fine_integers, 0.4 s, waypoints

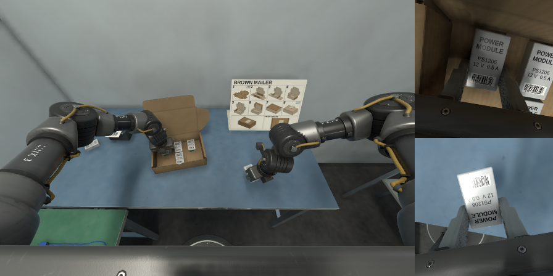R 415 -198 120, 21 9 -97, 38 -93 0, 41. L 603 232 21, 22 4 -97, 20 -98 0, 41. Base. Head 0 52. Camera 126 0 752, 62 0 -79, 0 -100 0
41459,-19820,11959,-30201,-5957,-3419,4140,60253,23228,2094,-30850,-3121,-3524,4114,0,0,0,14,9068

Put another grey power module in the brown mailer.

41538,-19769,11977,-30237,-5825,-3370,3465,60232,23189,2115,-30845,-3244,-3410,5114,1,0,4,10,9061
